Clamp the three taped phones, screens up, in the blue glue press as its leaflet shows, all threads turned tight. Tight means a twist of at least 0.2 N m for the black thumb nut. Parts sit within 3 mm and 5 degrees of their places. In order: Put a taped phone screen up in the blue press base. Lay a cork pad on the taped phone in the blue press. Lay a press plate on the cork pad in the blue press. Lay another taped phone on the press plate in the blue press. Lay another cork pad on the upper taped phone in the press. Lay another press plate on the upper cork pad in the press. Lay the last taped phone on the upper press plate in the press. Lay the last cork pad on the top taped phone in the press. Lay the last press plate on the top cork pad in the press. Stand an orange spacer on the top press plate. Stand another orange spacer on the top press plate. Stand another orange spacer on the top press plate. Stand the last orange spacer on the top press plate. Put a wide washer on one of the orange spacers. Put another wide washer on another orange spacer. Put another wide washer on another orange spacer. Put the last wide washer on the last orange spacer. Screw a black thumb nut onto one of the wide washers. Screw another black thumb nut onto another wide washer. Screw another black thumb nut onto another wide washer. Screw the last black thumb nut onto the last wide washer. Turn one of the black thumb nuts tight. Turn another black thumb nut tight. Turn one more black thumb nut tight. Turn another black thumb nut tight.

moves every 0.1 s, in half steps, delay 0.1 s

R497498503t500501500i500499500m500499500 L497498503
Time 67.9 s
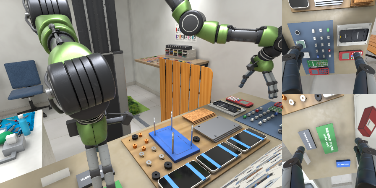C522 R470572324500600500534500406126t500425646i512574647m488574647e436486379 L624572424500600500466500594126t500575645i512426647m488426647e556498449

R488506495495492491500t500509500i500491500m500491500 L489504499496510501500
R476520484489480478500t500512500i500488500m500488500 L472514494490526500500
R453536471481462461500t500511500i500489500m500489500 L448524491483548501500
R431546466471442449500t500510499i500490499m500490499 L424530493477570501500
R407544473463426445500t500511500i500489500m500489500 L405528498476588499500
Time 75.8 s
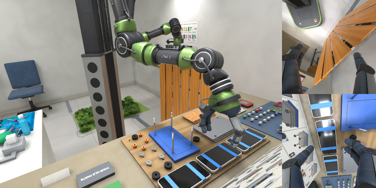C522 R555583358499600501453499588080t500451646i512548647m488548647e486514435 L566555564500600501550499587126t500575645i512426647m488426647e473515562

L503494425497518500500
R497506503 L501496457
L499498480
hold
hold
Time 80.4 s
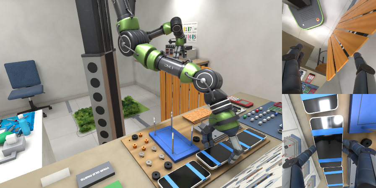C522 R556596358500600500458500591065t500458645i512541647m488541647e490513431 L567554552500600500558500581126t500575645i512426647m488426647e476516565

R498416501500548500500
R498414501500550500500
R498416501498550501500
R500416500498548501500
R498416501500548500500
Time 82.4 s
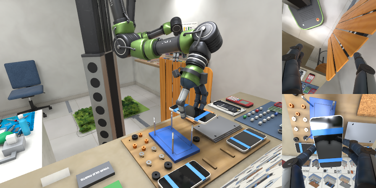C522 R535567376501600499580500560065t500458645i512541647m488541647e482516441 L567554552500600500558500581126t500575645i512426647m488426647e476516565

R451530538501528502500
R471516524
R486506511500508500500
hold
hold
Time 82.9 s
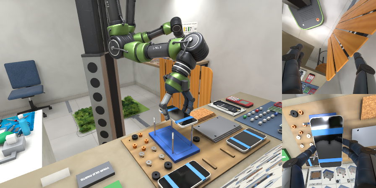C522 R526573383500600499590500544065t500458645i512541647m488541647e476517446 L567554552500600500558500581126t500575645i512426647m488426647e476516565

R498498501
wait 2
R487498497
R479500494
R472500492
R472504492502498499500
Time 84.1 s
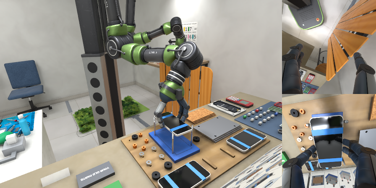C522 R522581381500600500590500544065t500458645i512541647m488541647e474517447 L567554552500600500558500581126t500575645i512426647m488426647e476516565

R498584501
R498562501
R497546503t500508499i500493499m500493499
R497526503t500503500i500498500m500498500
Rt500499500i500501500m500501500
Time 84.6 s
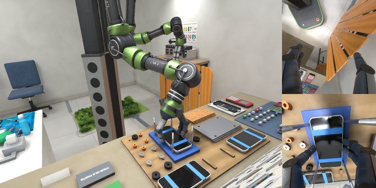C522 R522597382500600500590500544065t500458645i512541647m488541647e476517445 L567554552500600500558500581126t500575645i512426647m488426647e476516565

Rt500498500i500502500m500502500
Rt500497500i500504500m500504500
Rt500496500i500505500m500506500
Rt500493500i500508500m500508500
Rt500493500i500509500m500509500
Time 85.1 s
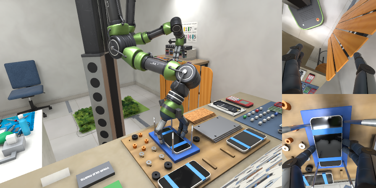C522 R522597382501600500590499544070t500456645i512542646m488542646e476517445 L567554552500600500558500581126t500575645i512426647m488426647e476516565

Rt500493500i500510500m500509500
Rt500495500i500509500m500508500
Rt500498500i500508500m500507500
Rt500502500
Ri500506500
Ri500506501m500505501
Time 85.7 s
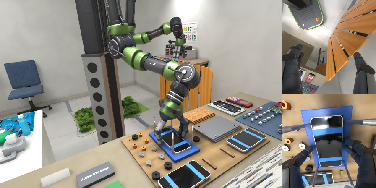C522 R521597381501600500590499544083t500449645i512549646m488549646e476517445 L567554552500600500558500581126t500575645i512426647m488426647e476516565

hold
Ri500505501
Rm500503500
Ri500504500m500501500
hold
R500496503498496501500m500497500
R500486503498488501500m500496500
R498468501498478501500
R498448501498466501500i500498499
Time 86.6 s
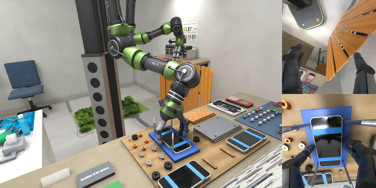C522 R522597382501600500589499546084t500450645i512552647m488550647e475517446 L567554552500600500558500581126t500575645i512426647m488426647e476516565

R497434500498458501500i500496499
R497428503498454501500i500496500
R496426501500452500500
R498426501500452500500
R498426501500452500500i500499500
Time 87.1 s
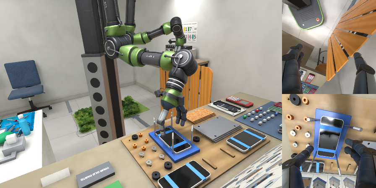C522 R522584382500600500573500569081t500450645i512549647m488549647e470518451 L567554552500600500558500581126t500575645i512426647m488426647e476516565

R498428501500452500500
R500430503500452500500
R502434506500452500500
R507440512500452500500
R515448521500452500500
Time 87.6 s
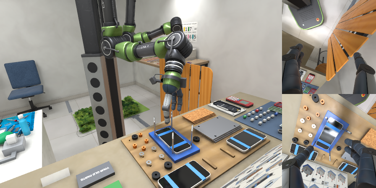C522 R522570382500600500545500589081t500450645i512548647m488549647e465517455 L567554552500600500558500581126t500575645i512426647m488426647e477516565

R525462531500452500500
R534474542500452500500
R546488556500452500500
R556502568500452500500
R566516580500452497500
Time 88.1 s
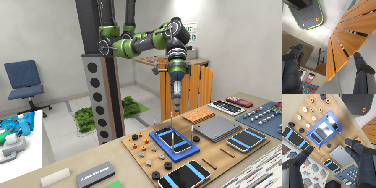C522 R528562388499600500513500599081t500450645i512548647m488549647e462517457 L567554552500600500558500581126t500575645i512426647m488426647e477516565

R575530588500454497500
R579540596502456499500
R583546597502458499500
R583552597502460499500
R583556597502462499500
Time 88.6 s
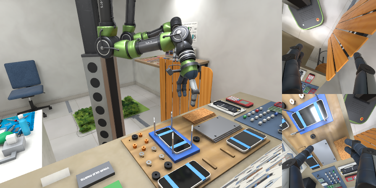C522 R543568406499600499480500598081t500450645i512548647m488549647e460517455 L567554552500600500558500581126t500575645i512426647m488426647e476516565

R578562594502464499500
R573566588502466499500
R559566571502472499500
R541560549502480499500
R523546528
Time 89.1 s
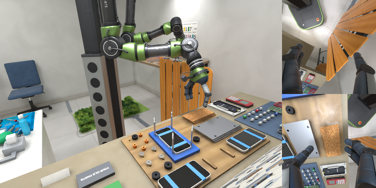C522 R559581424499600499456500590081t500450645i512548647m488549647e466518452 L567554552500600500558500581126t500575645i512426647m488426647e476516565

hold
R501512504
hold
hold
hold
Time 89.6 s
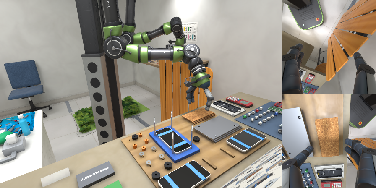C522 R562587427499600500452500588081t500450645i512548647m488549647e469518452 L567554552500600500558500581126t500575645i512426647m488426647e476516565

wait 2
R500516500
R500534500499498498500
R501552502
R498556501
R498552501
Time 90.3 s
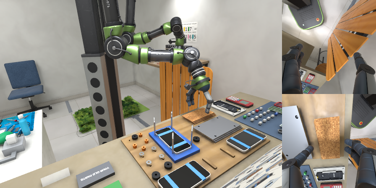C522 R562591427500600500452500588081t500450645i512548647m488549647e470518452 L567554552500600500558500581126t500575645i512426647m488426647e476516565

R498540501
R498524501502500499500
hold
hold
Rt500505501i500496500m500497500
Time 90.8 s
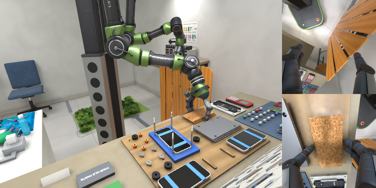C522 R562599428500600500452500587081t500450645i512548647m488549647e471518451 L567554552500600500558500581126t500575645i512426647m488426647e476516565

Rt500513501i500488500m500489500
Rt500512500i500488500
Rt500511500i500488500m500489500
Rt500501500i500499500m500500499
Rt500504499i500497499m500498499
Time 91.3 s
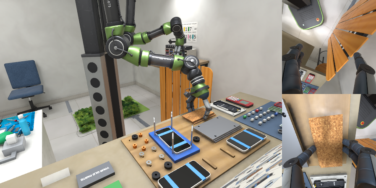C522 R562599428500600500452500587066t500458646i512541647m488541647e471518451 L567554552500600500558500581126t500575645i512426647m488426647e476516565

Rt500506499i500496499m500497499
hold
Ri500495500m500496500
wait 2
R500490500500508500500
R500478500500518500500
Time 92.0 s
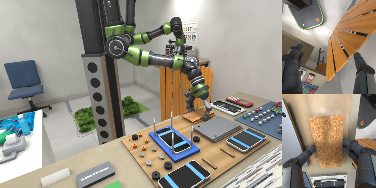C522 R562599428500600500452500587066t500458646i512542647m488542646e471518451 L567554552500600500558500581126t500575645i512426647m488426647e476516565

R500460500500532500500
R497450500500540500500
R497442500500546500500
R497440500500550500500
R498438501500550500500
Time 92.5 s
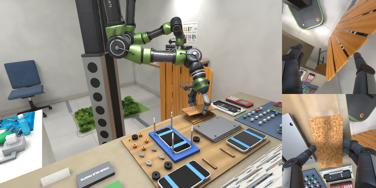C522 R562591428501600500474500597066t500458646i512542647m488542646e472518451 L567554552500600500558500581126t500575645i512426647m488426647e476516565

R498438501498550501500
R498438501500550503500
R498438501501552502500
R497438500501552502500
R499438498500552500500
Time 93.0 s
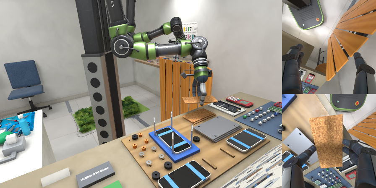C522 R562578428501600500510500600066t500458646i512542647m488542646e477517451 L567554552500600500558500581126t500575645i512426647m488426647e476516565

R499438498500550500500
R496442498500550500500
R484456484501546502500
R468474464501542502500
R447494435501540502500
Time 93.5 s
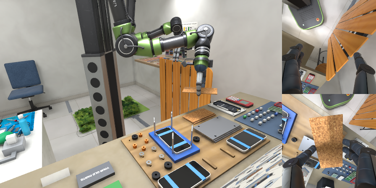C522 R561567426501600500543500590066t500458646i512542647m488542646e482517451 L567554552500600500558500581126t500575645i512426647m488426647e476516565

R429508414500542500500
R415516397498546501500
R410520390498548501500
R407520387498548501500
R408520389498546501500
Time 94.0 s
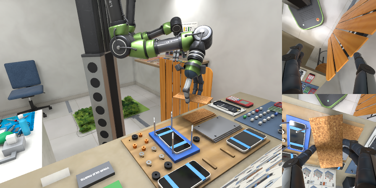C522 R546569408501600500569499572066t500458646i512542647m488542646e477517449 L567554552500600500558500581126t500575645i512426647m488426647e476516565

R410520390498546501500
R416518395498544501500
R427516412498538501500
R445512434498528501500
R465506461498516501500
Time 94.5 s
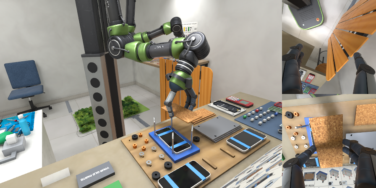C522 R530573387500600501588499548066t500458646i512542647m488542646e475517447 L567554552500600500558500581126t500575645i512426647m488426647e476516565

hold
hold
hold
hold
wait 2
R488498495499502498500
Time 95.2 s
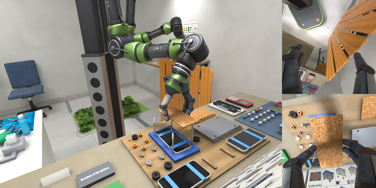C522 R527574384500600500590500544066t500458646i512542647m488542646e476517446 L567554552500600500558500581126t500575645i512426647m488426647e476516565

R478498489
R471498487
R473500489500502500500
R481518492
R489540496
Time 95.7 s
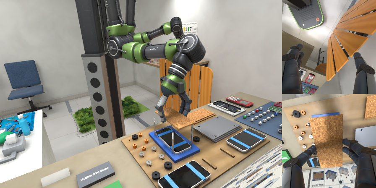C522 R523574382500600500590500543066t500458646i512542647m488542646e474517447 L567554552500600500558500581126t500575645i512426647m488426647e476516565

R494570499
R497588500
R498590501
R498578501
R498558501
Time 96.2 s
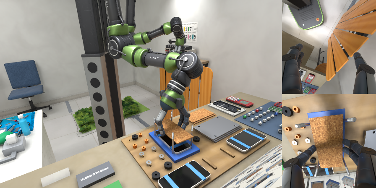C522 R522589381500600500591500542066t500458646i512542647m488542646e475517446 L567554552500600500558500581126t500575645i512426647m488426647e476516565

R497542503t500504500i500496500m500497500
R497524503t500501500i500499500m500499500
Rt500499500i500501500m500501500
Rt500498500i500502500m500502500
R498500501t500497500i500504500m500504500
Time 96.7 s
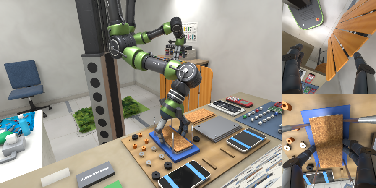C522 R522596381500600500591500542068t500457646i512543647m488543647e476517445 L567554552500600500558500581126t500575645i512426647m488426647e476516565

Rt500496500i500505500m500505500
Rt500494500
Rt500496500
hold
hold
hold
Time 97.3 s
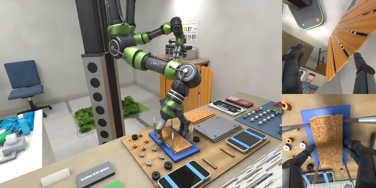C522 R522596381500600500591500542079t500451646i512547647m488548647e476517445 L567554552500600500558500581126t500575645i512426647m488426647e476516565

hold
R498486501500492500500
R498474501500484500500
R498456501500472500500
R498442501500462500500t500496500i500504500m500504500
R498434501500456500500t500487500i500513500m500512500
R498430501500454500500t500487500i500513500m500513500
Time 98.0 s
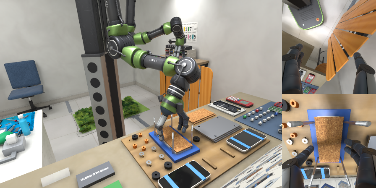C522 R522591381500600500584500554080t500451646i512548647m488548647e474517447 L567554552500600500558500581126t500575645i512426647m488426647e476516565

R497430500500452500500
R497428500500452500500
R497428500500452500500i500502500
R498428501499454498500t500499500
R500432503499454498500
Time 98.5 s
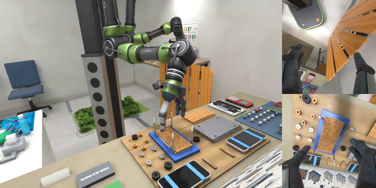C522 R522576381500600500562500578106t500438646i512561647m488561647e468518452 L567554552500600500558500581126t500575645i512426647m488426647e477516565

R505436503499452498500
R512444505500452500500
R522454508500452500500
R534466513500452500500
R544478518500452500500
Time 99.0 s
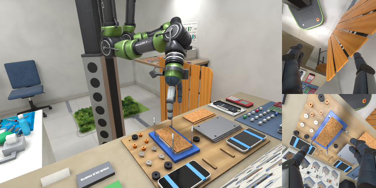C522 R524564382500600500533500595107t500437646i512562647m488561647e465517455 L567554552500600500558500581126t500575645i512426647m488426647e477516565

R558492523500452500500
R569504526500454500500
R582518531500454500500
R595530536499454498500
R604542538500454497500
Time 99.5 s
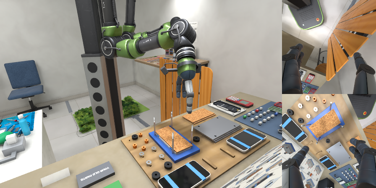C522 R536562386499600500500500600107t500437646i512562647m488561647e466518453 L567554552500600500558500581126t500575645i512426647m488426647e476516565

R610552542500454497500
R611558540502456499500
R610564542502458499500
R601570538500462497500
R590572534500466497500
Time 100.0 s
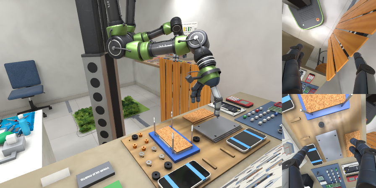C522 R558573394499600500468500595107t500437646i512562647m488561647e475517449 L567554552500600500558500581126t500575645i512426647m488426647e476516565

R567568525500474497500
R542556517500484497500
R519536508500492497500
R505518503
hold
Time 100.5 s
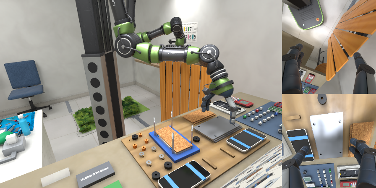C522 R572586399500600500452500588107t500437646i512562647m488561647e484516446 L567554552500600500558500581126t500575645i512426647m488426647e476516565

R498500501500500500500
hold
hold
hold
R497516500
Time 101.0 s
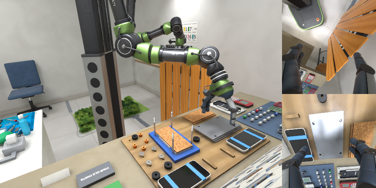C522 R572587399500600500452500588107t500437646i512562647m488561647e484516446 L567554552500600500558500581126t500575645i512426647m488426647e476516565

R496534501
R496552501
R497556500
R497552500
R497542500
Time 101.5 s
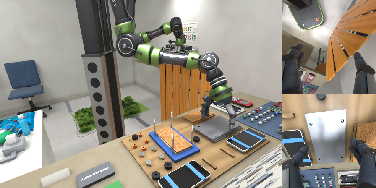C522 R572594399500600500452500588107t500437646i512562647m488561647e486516445 L567554552500600500558500581126t500575645i512426647m488426647e476516565

hold
R498510501
hold
Rt500503500i500496500m500496500
R498500501500498500500t500511500i500489500m500488500
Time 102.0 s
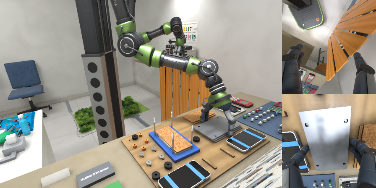C522 R572599399500600500452500588107t500437646i512562647m488561647e487516444 L567554552500600500558500581126t500575645i512426647m488426647e476516565

Rt500511500i500489500m500488500
Rt500498500i500489500m500495500
Rt500503501i500500501m500499501
Rt500509501i500497501m500495501
Rt500517501i500494501m500492501
Ri500491501m500490501
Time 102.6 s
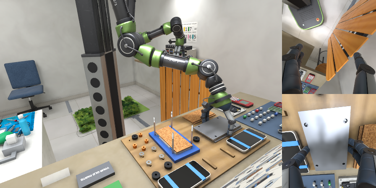C522 R572599399500600500451500587096t500442646i512555647m488555647e487516444 L567554552500600500558500581126t500575645i512426647m488426647e476516565

Rt500515501i500489501m500488501
Ri500489500
Rm500488500
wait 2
R498486501500508500500
R498474501500518500500
R498454501500530500500
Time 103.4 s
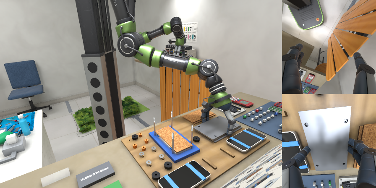C522 R572599399500600500453500588095t500443646i512555647m488555647e487516444 L567554552500600500558500581126t500575645i512426647m488426647e476516565

R498440501499540498500
R498430501499544498500
R498428501500548500500
R500428500500548500500
R500428500500548500500
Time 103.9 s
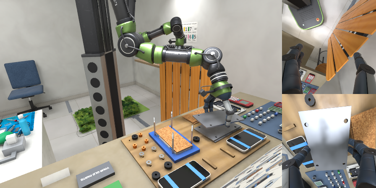C522 R572587399501600500479500598095t500443646i512555647m488555647e487516445 L567554552500600500558500581126t500575645i512426647m488426647e476516565

R500428500500548500500
R497428500501548502500
R494432499501550502500
R490436498501548502500
R482444497500548500500
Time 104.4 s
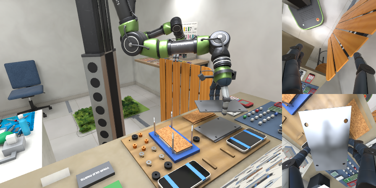C522 R571573399501600500514500599095t500443646i512555647m488555647e491515444 L567554552500600500558500581126t500575645i512426647m488426647e476516565

R472452494500548500500
R463462489500548500500
R453472484501548502500
R442484480501548502500
R430494478500550503500
